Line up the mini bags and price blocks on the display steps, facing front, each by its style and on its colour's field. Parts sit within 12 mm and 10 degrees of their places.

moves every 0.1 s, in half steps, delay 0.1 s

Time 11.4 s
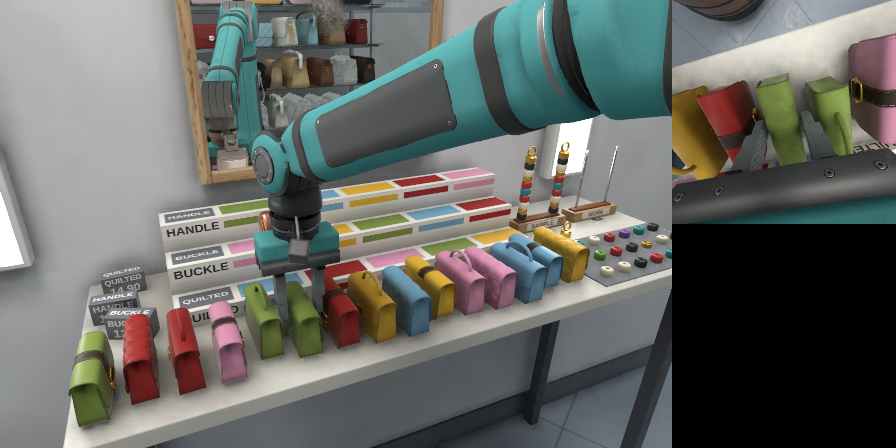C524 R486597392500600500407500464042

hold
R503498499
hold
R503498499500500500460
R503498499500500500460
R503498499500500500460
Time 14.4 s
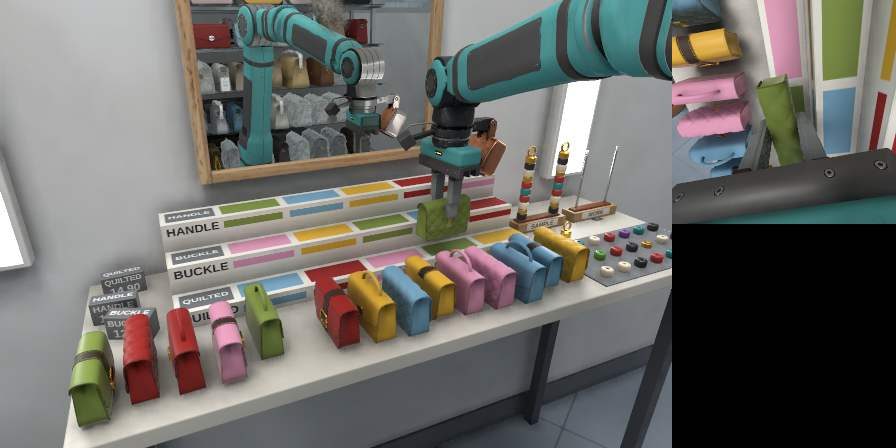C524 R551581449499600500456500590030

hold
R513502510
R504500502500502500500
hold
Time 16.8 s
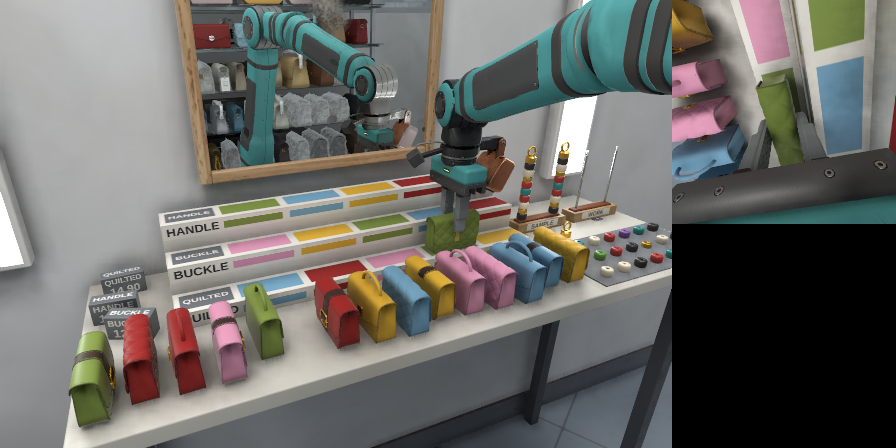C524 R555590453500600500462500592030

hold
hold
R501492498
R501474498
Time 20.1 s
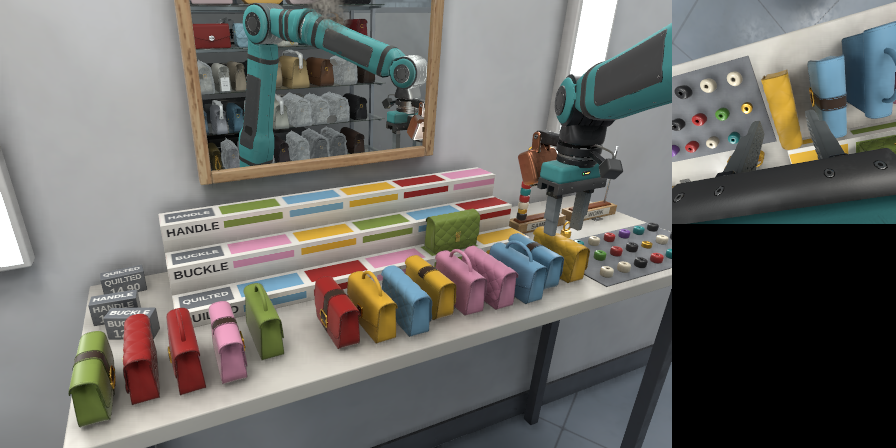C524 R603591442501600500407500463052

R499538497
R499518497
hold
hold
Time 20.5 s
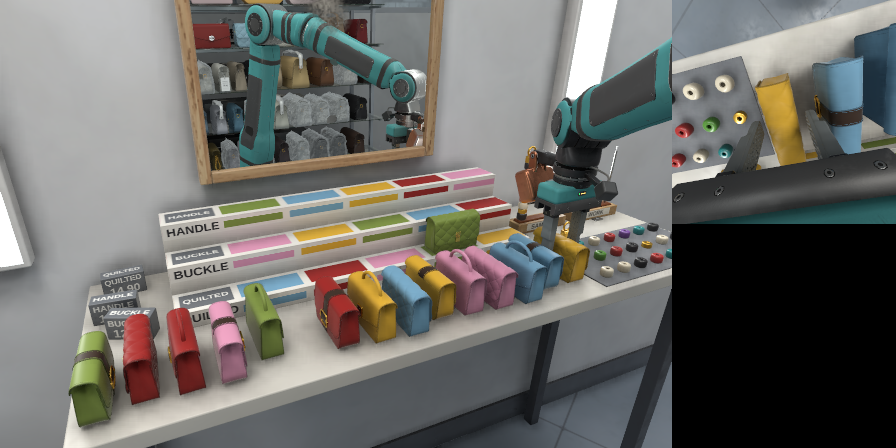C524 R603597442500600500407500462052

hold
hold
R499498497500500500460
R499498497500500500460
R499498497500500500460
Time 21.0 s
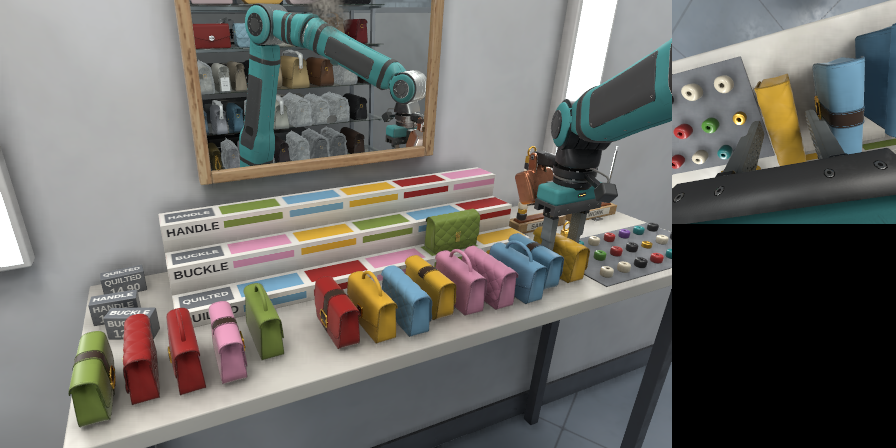C524 R603597442500600500407500462044

R499498497500500500490
R501486498500500500490
R498466499500500500490
R497438503500502500490
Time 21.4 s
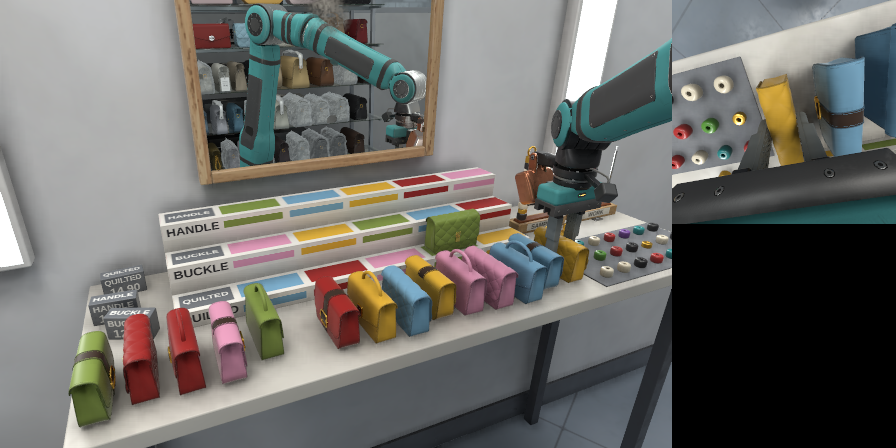C524 R603597442500600500407500462030

R491416505500506500500
R489408511500518500500
R485418516500540500500
R482432519500558500500
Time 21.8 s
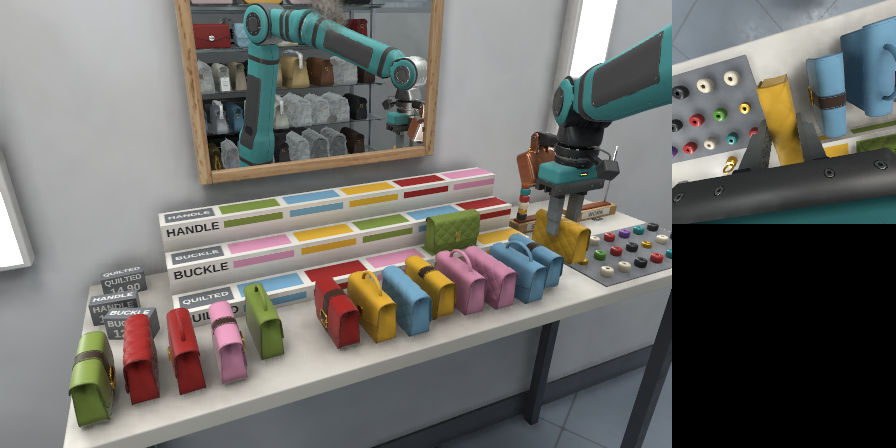C524 R602585443500600500405500467030

R478446523500570500500
R474456527500574500500
R468464531500576500500
R466474534500576500500
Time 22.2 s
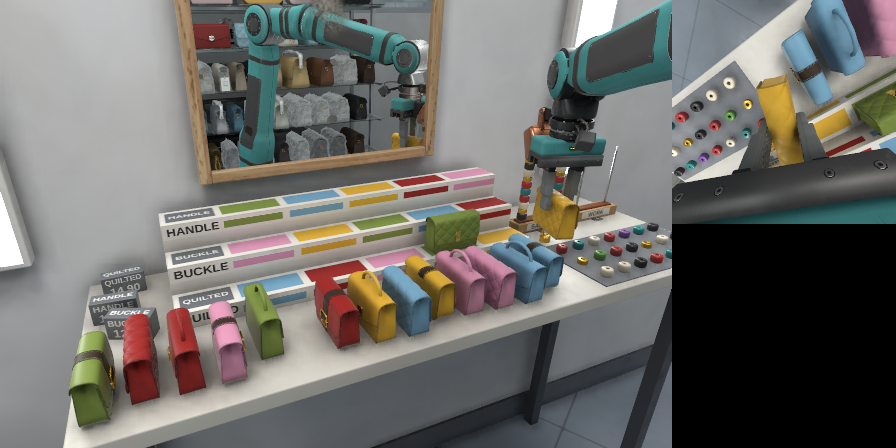C524 R599577447500600499400500499030

R465482536502576500500
R465490538502576500500
R462494540502576499500
R463498539500576500500
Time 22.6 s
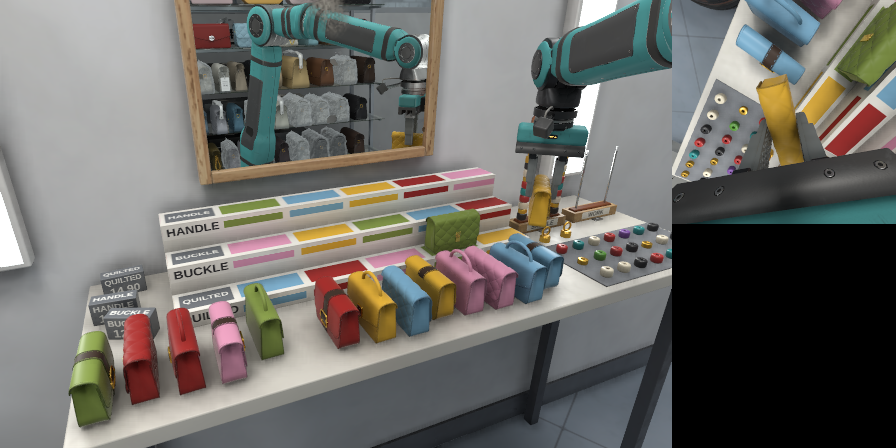C524 R594574453500600500409500541030

R464504537500576500500
R466510538500576500500
R464518535500576500500
R468528533500566500500
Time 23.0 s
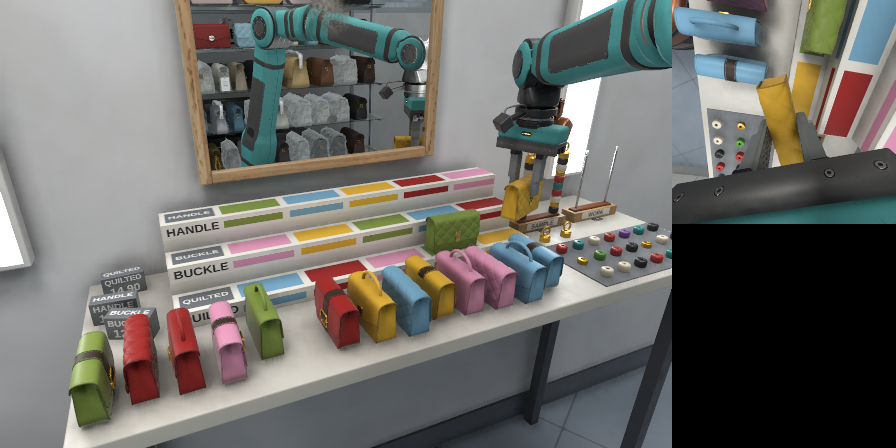C524 R588575459500600500434500575030

R474540526500548500500
R483540518500528500500
hold
R495512502
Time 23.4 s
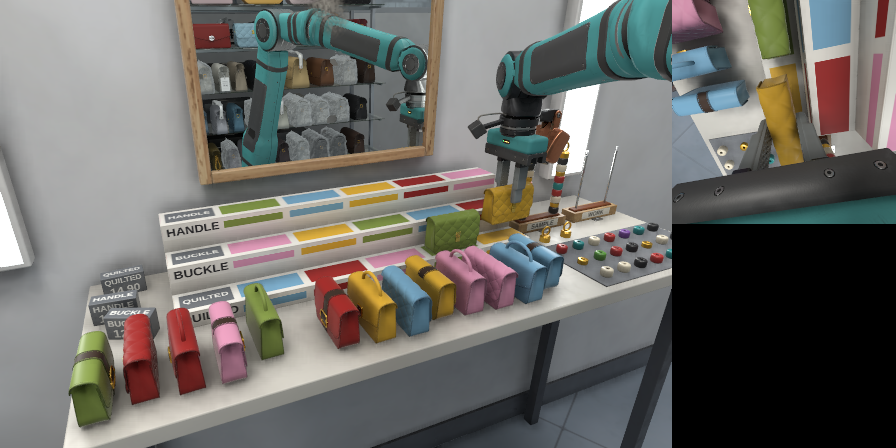C524 R584581465500600500460500592030

hold
hold
hold
R499516497503502499500
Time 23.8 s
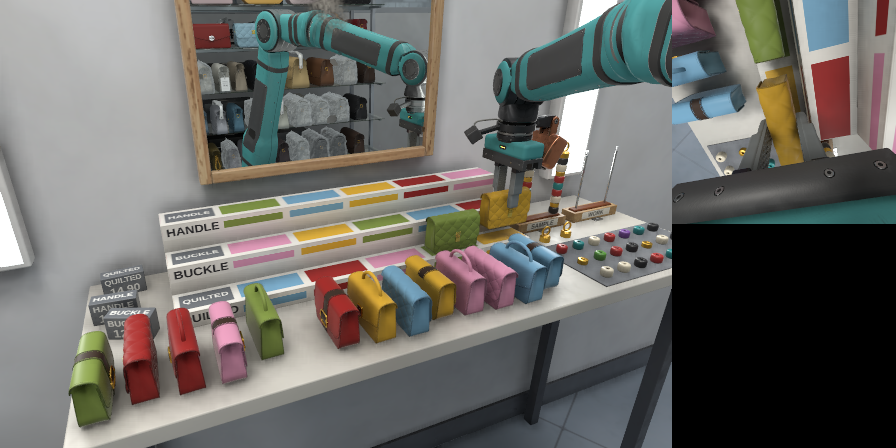C524 R584582465500600500461500592030

R499534497
R499542497
R499536497
R499520497
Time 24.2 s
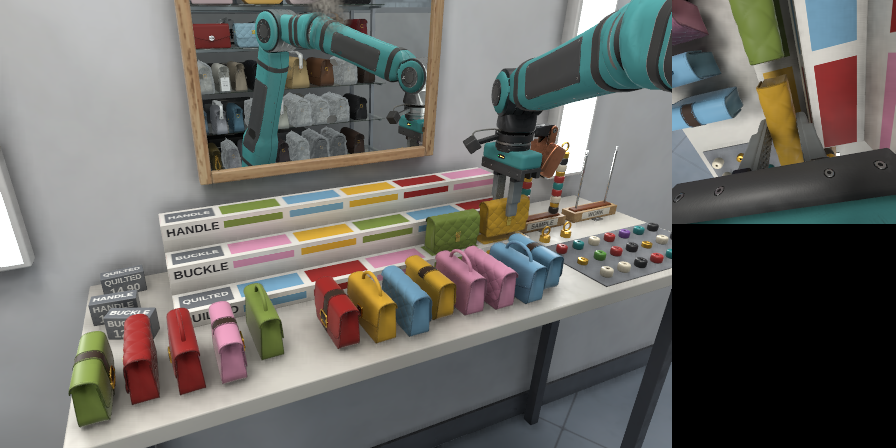C524 R584588465500600501462500592030

hold
hold
R499498497
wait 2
R499498497500500500512
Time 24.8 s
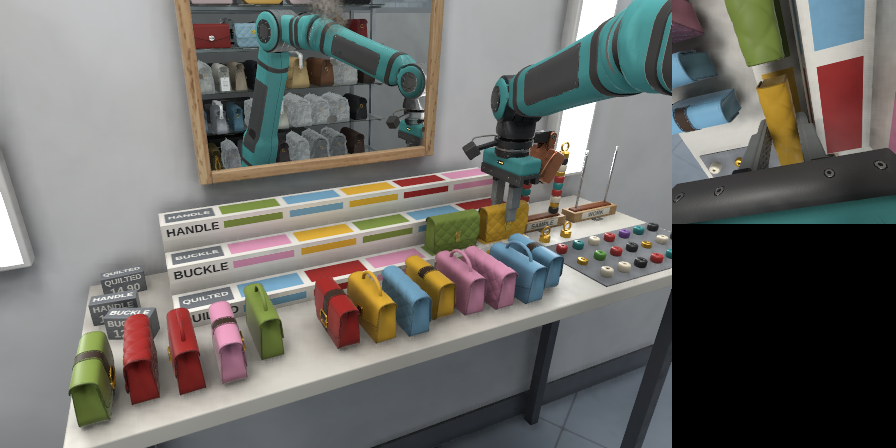C524 R583590465500600501462500592030

hold
hold
hold
R499486497500504500500
R499464497501510498500
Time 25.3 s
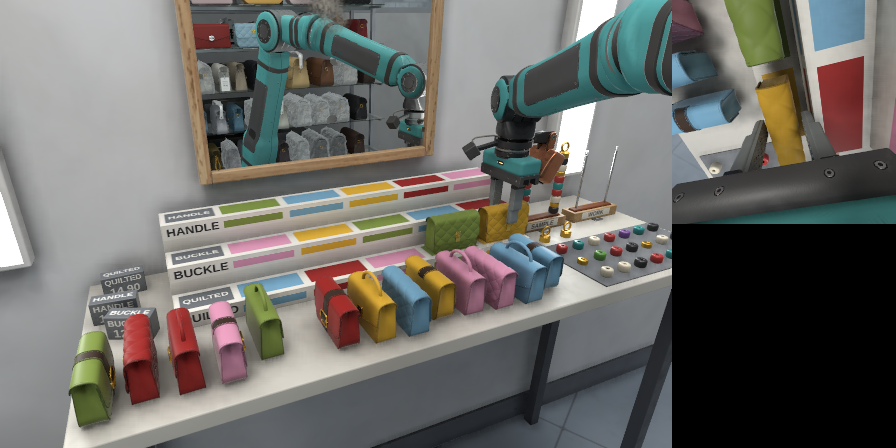C524 R583590465500600500462500592042

R499438497503524499500
R500418496503542499500
R495418485502558501500
R483436464500566500500
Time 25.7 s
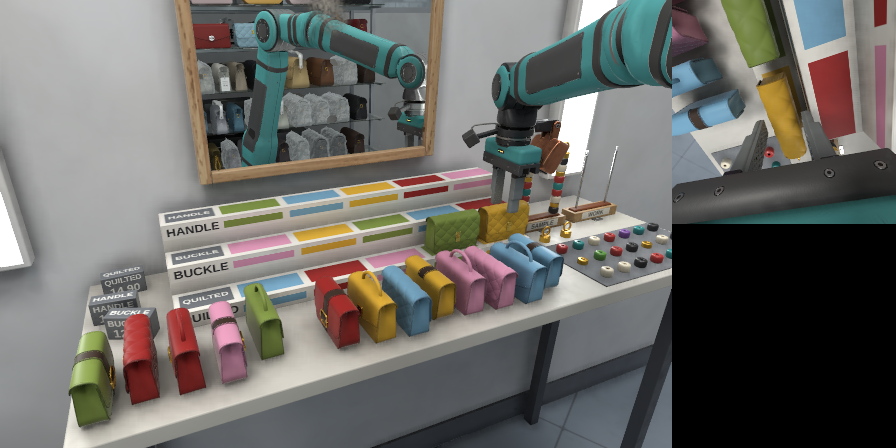C524 R583582465501600501472499596042

R473458442500570500500
R465480424500574500500
R462496416500576502500
R461508414498576502500
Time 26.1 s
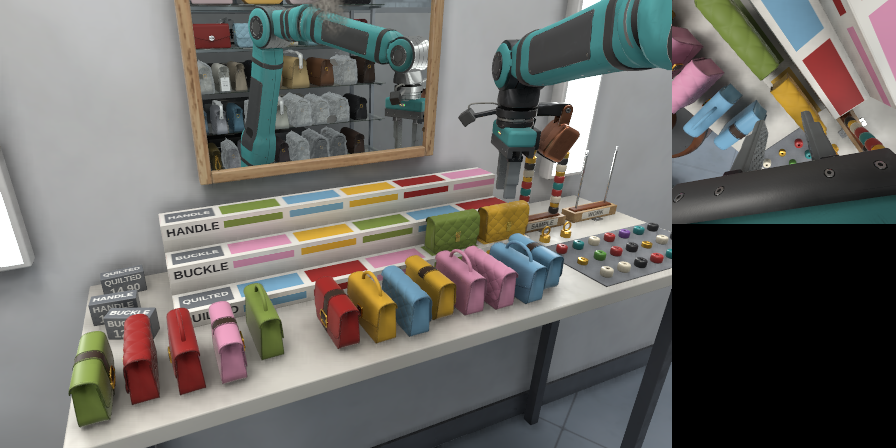C524 R580575458501600501510499599042

R459512413498576502500
R461512412498576501500
R461512412500576500500
R460514412500576500500
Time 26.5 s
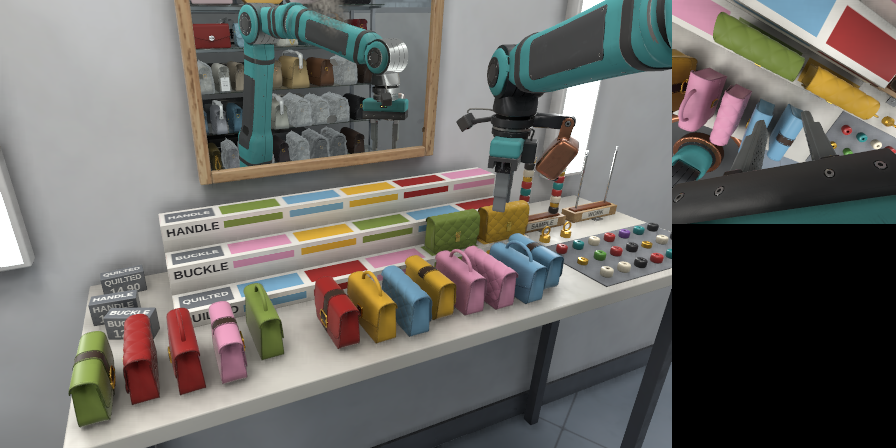C524 R574576444500600501550499586042

R460514412500576500500
R461514413499574501500
R464516423499564502500
R470518435499548502500
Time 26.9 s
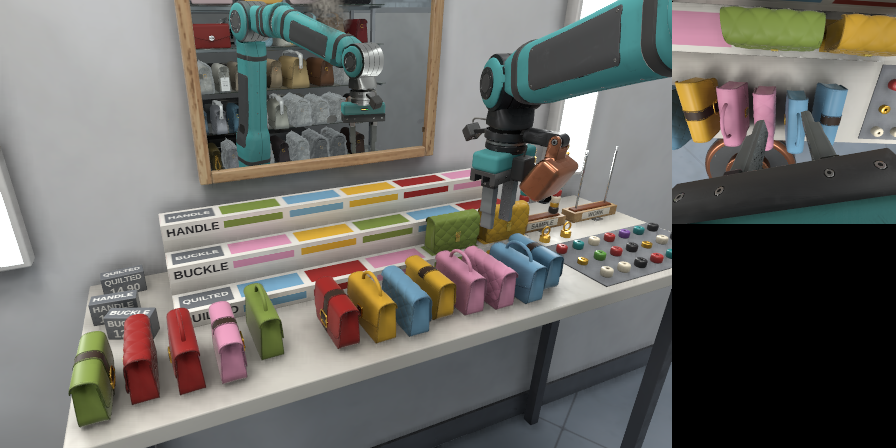C524 R568579430501600501581499558042

R478516455500530500500
R488510474500516500500
hold
hold
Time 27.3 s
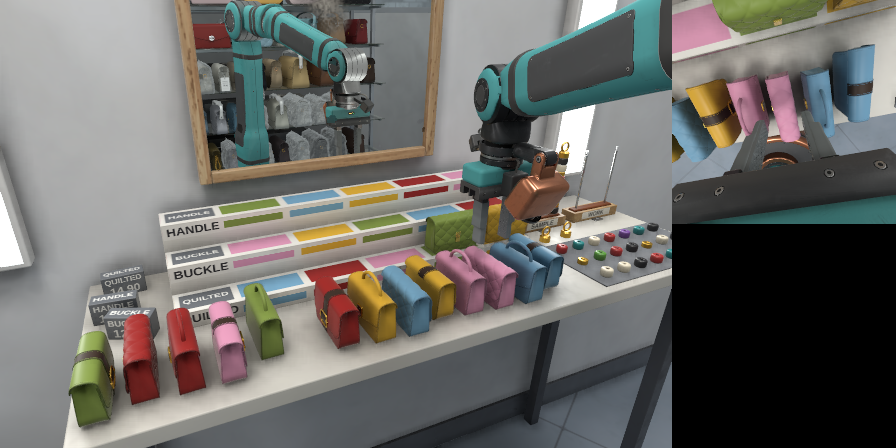C524 R564582422501600500592499539042

R500498496
hold
R499502497
R503520497500498500500
R505542498499496502500
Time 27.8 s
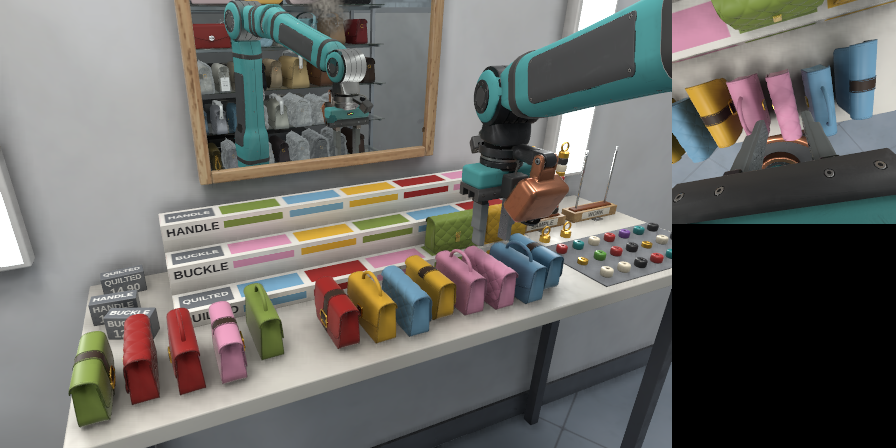C524 R563582422500600500593499538042

R505562498
R503570497
R502564496
R499550497
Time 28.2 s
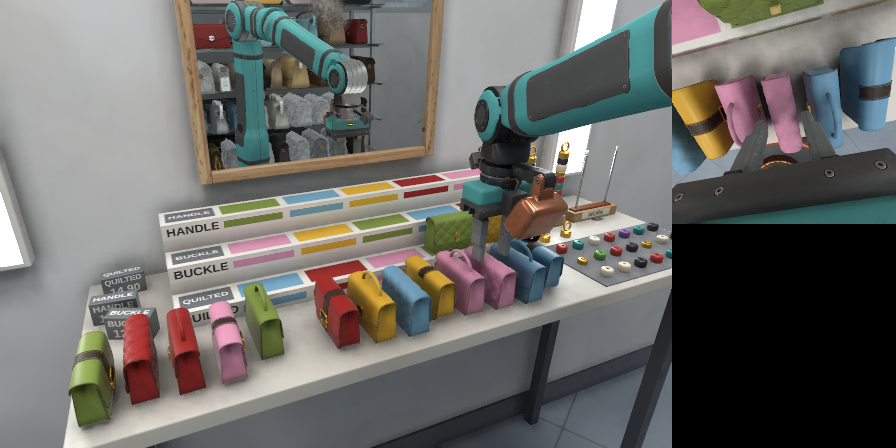C524 R564591422500600500592500539042

R499530497
hold
hold
hold
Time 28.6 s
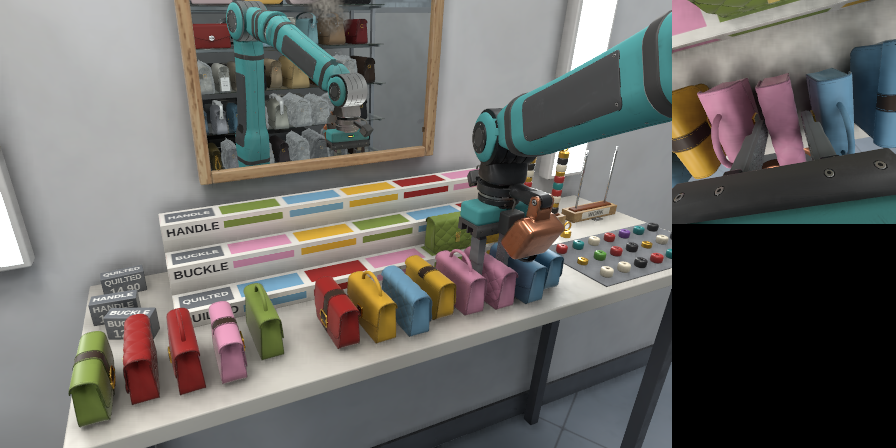C524 R564597421500600500592500539042

hold
R501498498500500500460
R501498498500500500460
R501498498500500500465
hold
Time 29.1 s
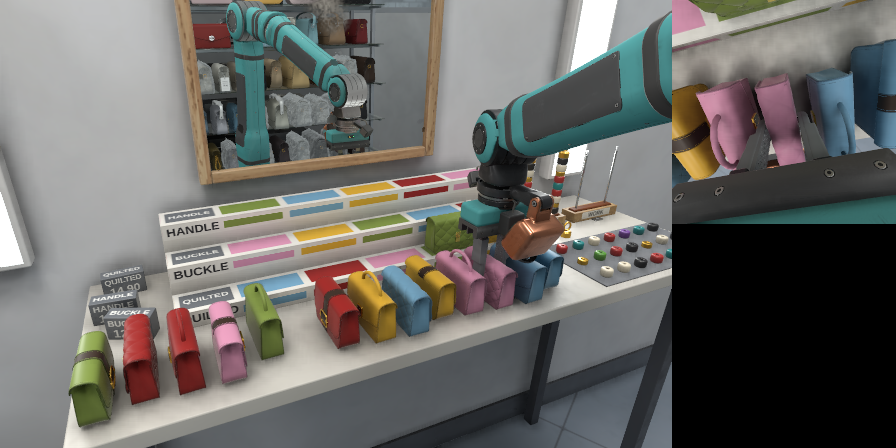C524 R564597421500600500592500539031

R499486497
R499464497
R498432499
R498398499
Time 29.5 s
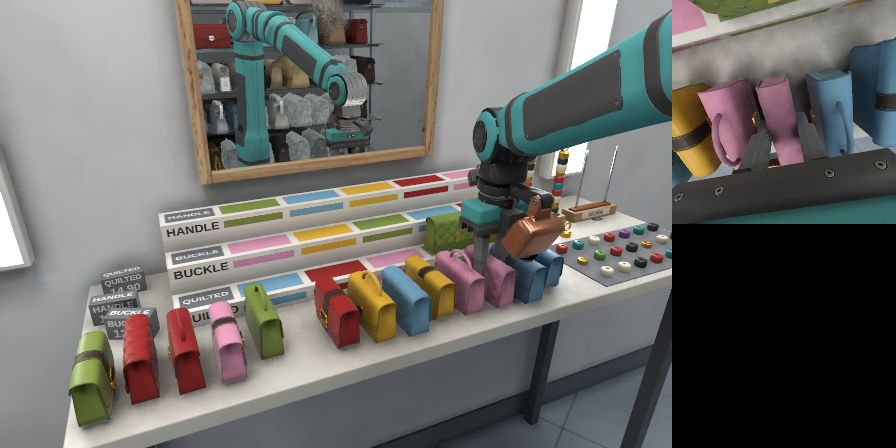C524 R564595421500600500592500539030

R492376503500490500500
R482370507500472500500
R467380516500452500500
R453398524500436500500
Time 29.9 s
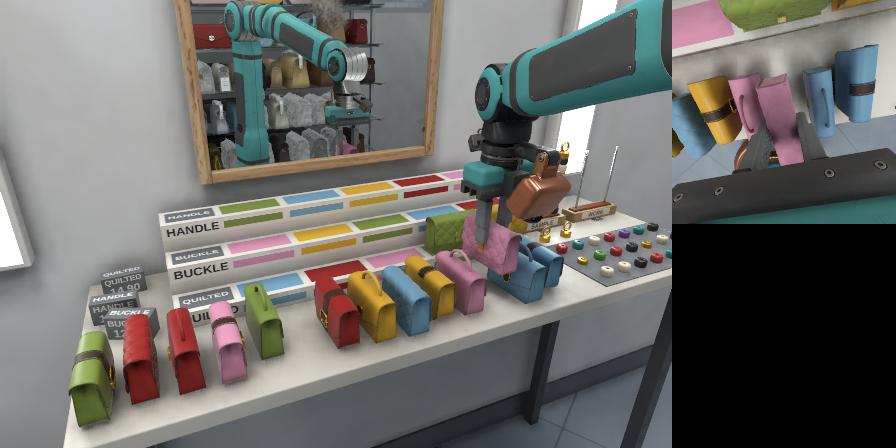C524 R563579422500600500590500544030

R438418531500428500500
R426436538500424500500
R418454542502422501500
R412470546501422501500
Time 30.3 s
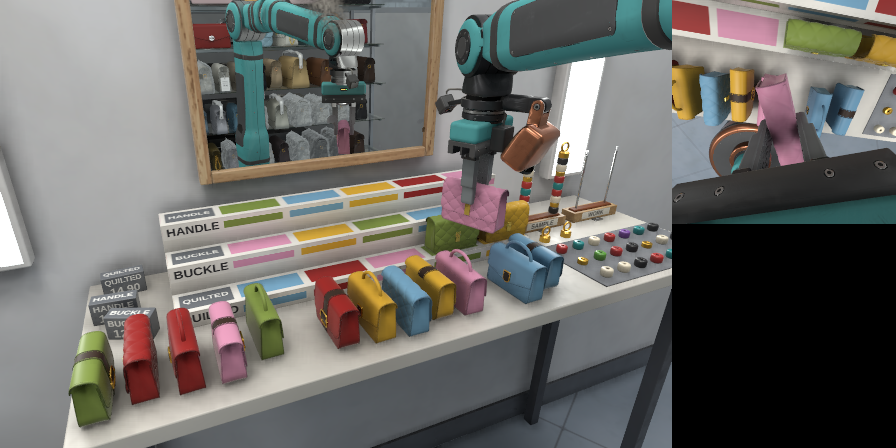C524 R554564427500600499568500574030

R410484546501420502500
R410500547500420500500
R413520545500420500500
R422542540500422500500
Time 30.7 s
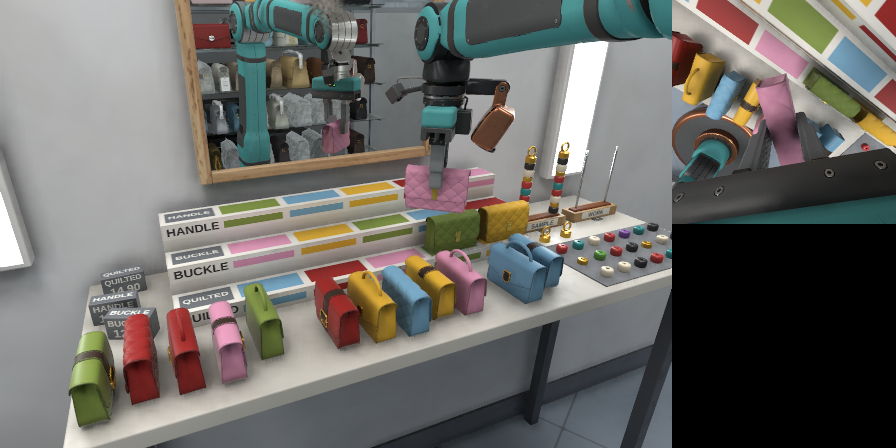C524 R540561435500600500529500596030

R437562532502422502500
R455580521502422502500
R472588513502432502500
R485582506502448500500
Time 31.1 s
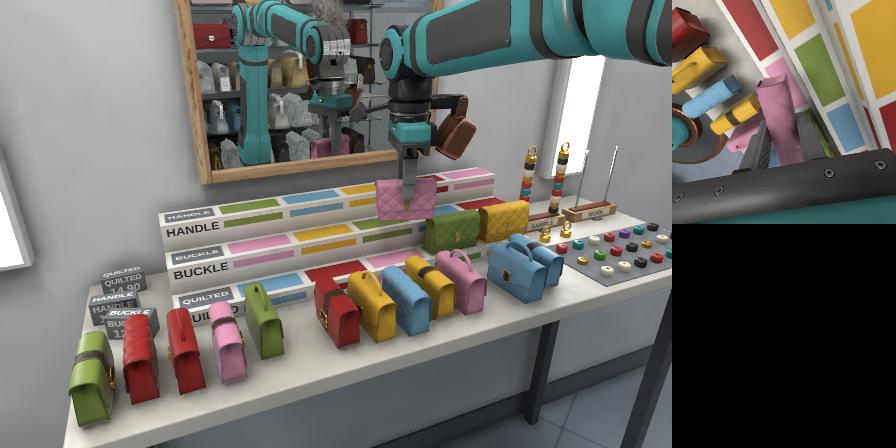C524 R529570441500600500486500599030

R494564500500466500500
R499538497
hold
hold
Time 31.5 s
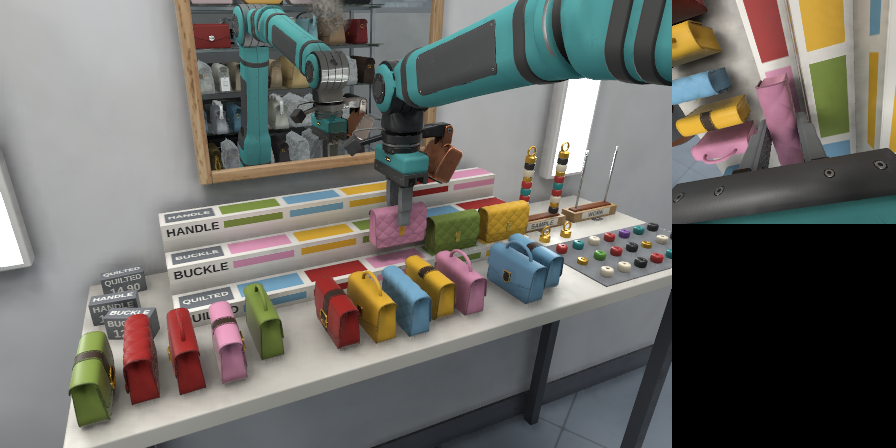C524 R527582441500600500463500593030

hold
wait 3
R502496501
hold
hold
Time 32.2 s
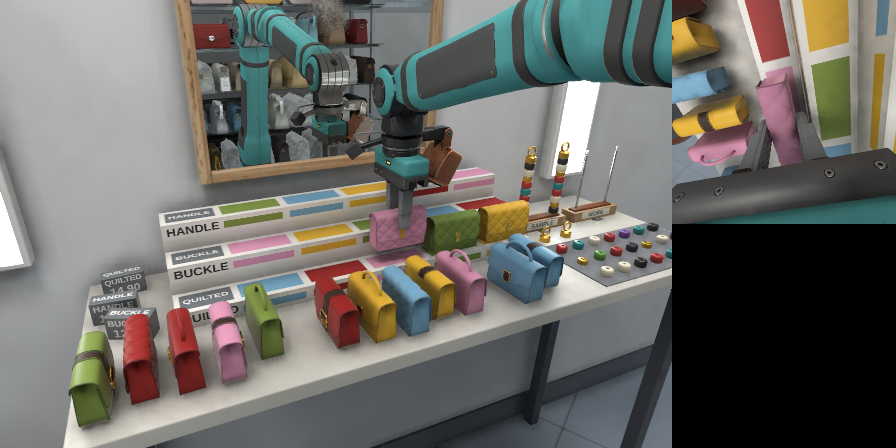C524 R527583442500600500462500592030

R501498498
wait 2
R499516497
R499534497502500501500
R499544497
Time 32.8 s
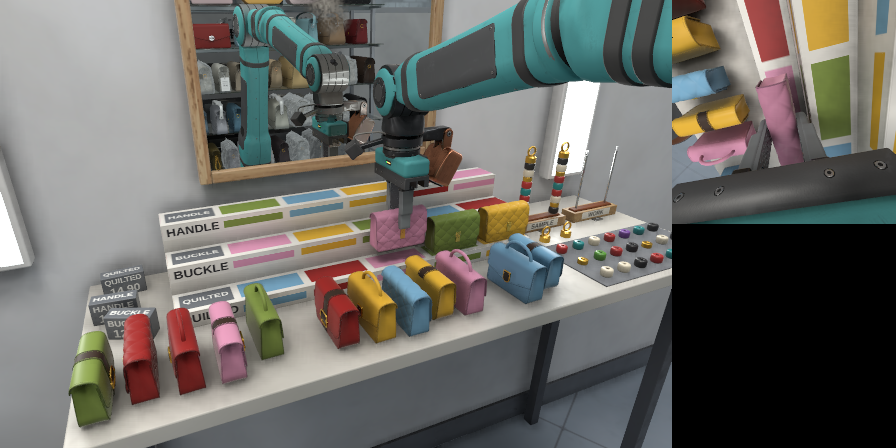C524 R527583442500600500462500592030

R500538496
R501522498
hold
R501502498
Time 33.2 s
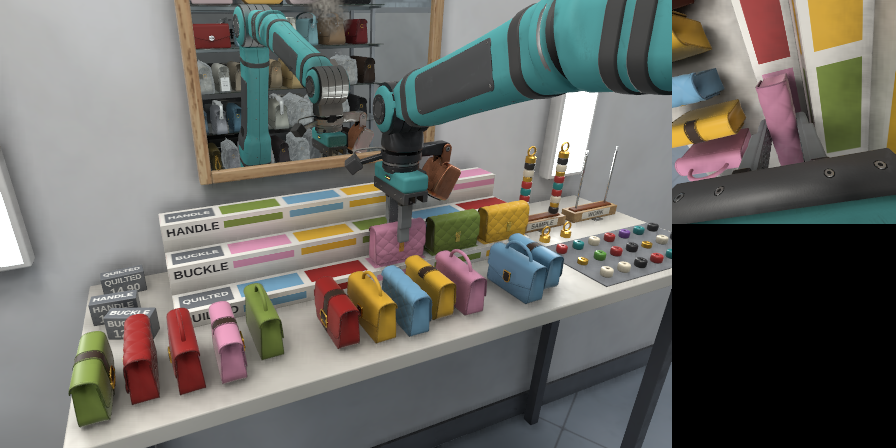C524 R527590441500600500462500592030

hold
hold
R499500497500500500512
hold
hold
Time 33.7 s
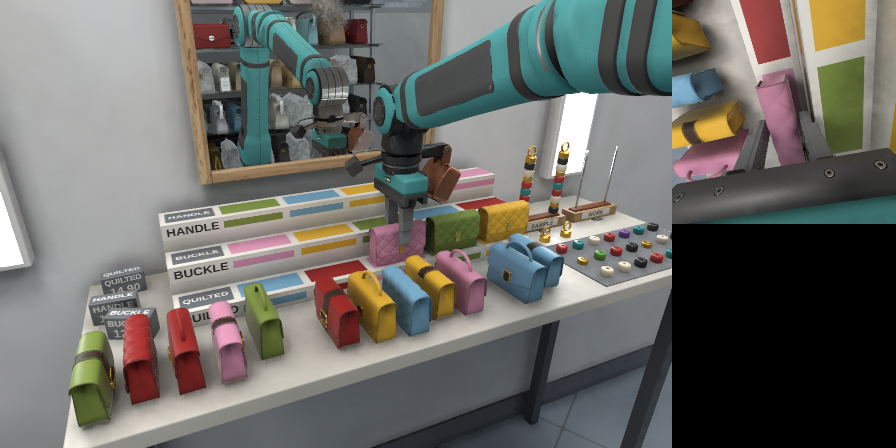C524 R527590441500600500462500592042

R501496498
R501484498
R501464498
R501442498502490501500
R501426498502470501500
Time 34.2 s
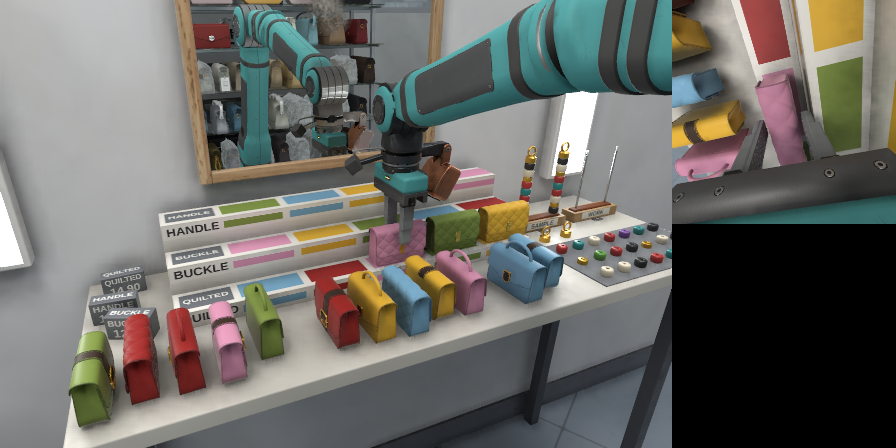C524 R527587441500600500462500592042

R500428489502452501500
R500444471500438500500
R499466453500430500500
R499484438500426500500
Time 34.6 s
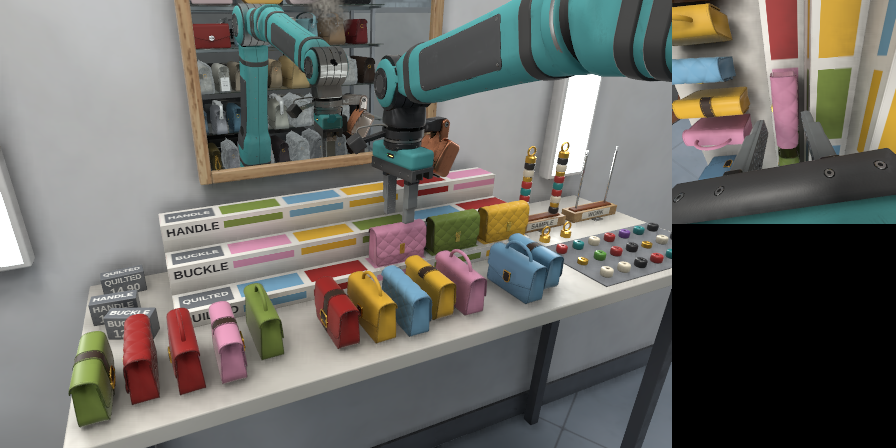C524 R527578440499600501443499582042

R499498433500424500500
R499506429499424499500
R499508430499424498500
R500512430500426500500
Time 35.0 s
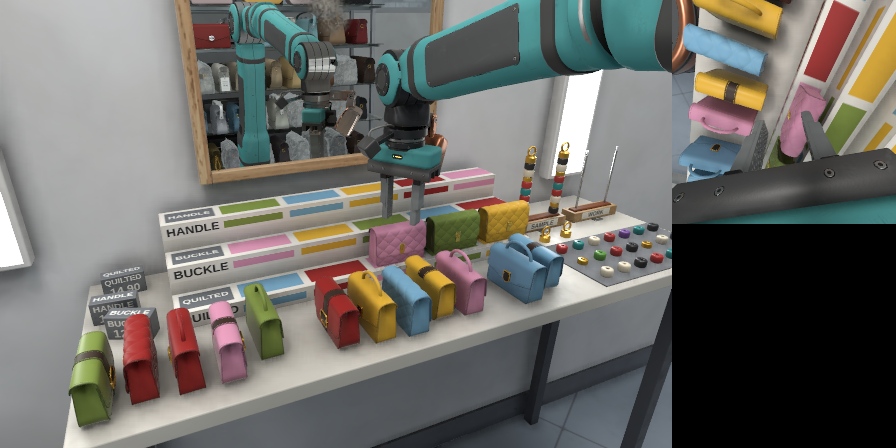C524 R527577430499600501415499552042

R500512429500426500500
R499512430500426500500
R498512431500424500500
R499512430500424500500
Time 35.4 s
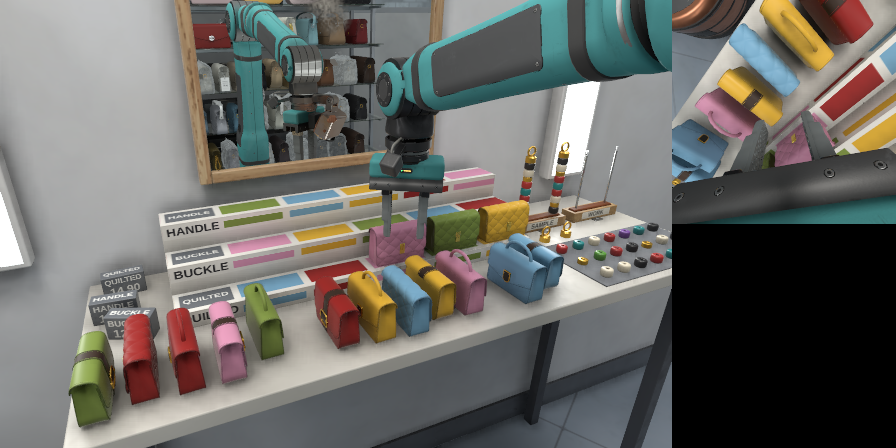C524 R527579419500600500401500513042

R498510430500430500500
R500510432500442500500
R500508445500460500500
R501506465500478500500
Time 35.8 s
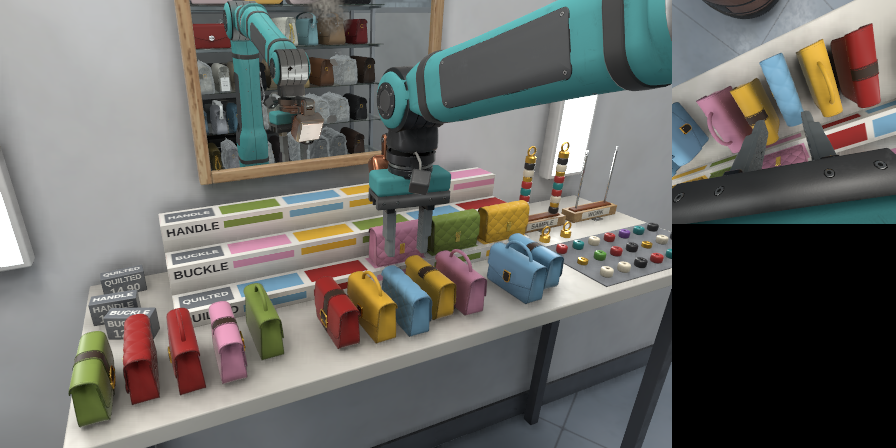C524 R526581407500600501404500470042

R499502483500490500500
hold
hold
hold
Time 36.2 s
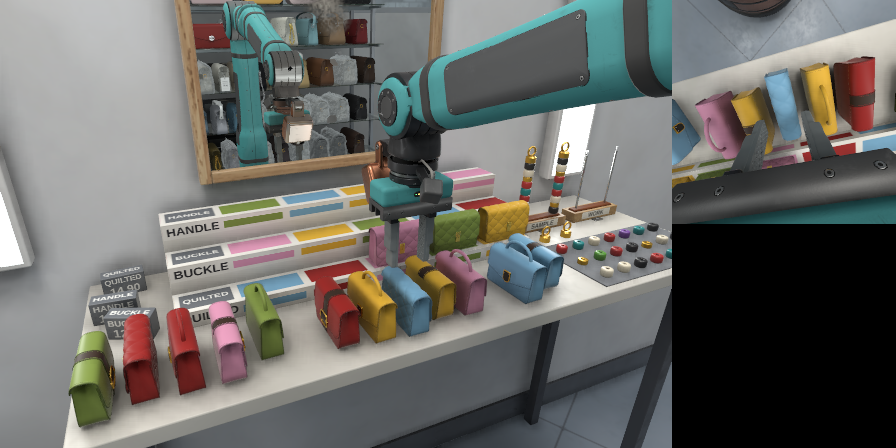C524 R526582404500600501407500464042

R501520496500498500503
R501542496
R501564498498498499500
R501570498
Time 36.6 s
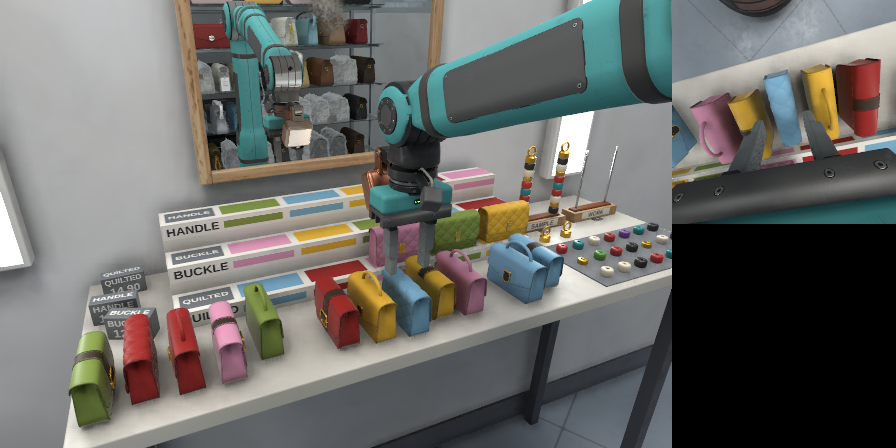C524 R526586404500600500407500463045

R501562498
R501548496
R501528498
hold
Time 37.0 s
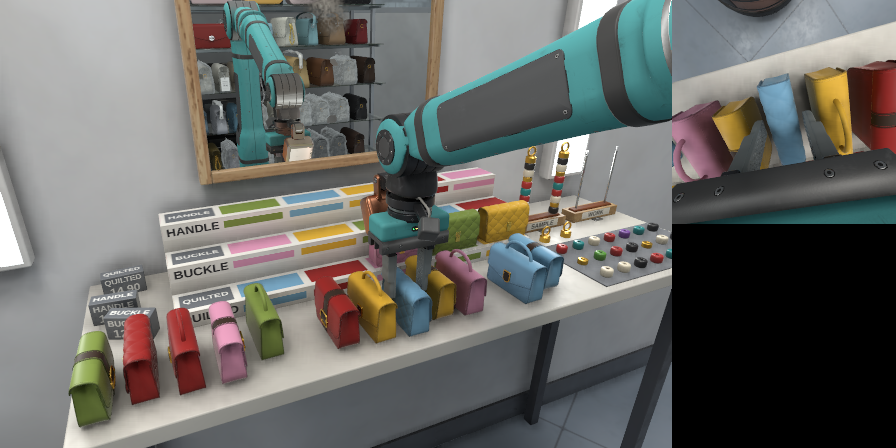C524 R526597404500600499407500463045

hold
hold
hold
R501498498500500500460
R501498498500500500460
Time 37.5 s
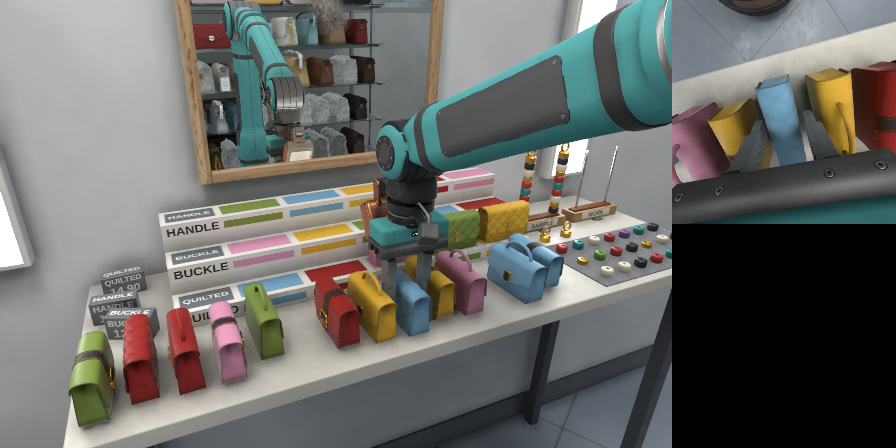C524 R526597404500600500407500463045

R501498498500500500460
R501498498502500501490
R501488498502500501490
R499468497500500500490
